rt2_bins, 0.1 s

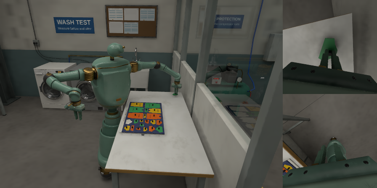R 300 -446 124, 0 0 -100, -83 -56 0, 26. L 220 762 23, -1 0 -100, 91 41 -1, 11. Base. Camera 1530 -765 827, -73 56 -39, 60 80 1

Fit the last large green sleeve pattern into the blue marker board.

0 128 128 128 128 128 128 195 129 123 138 128 128 128 255 128 128 128
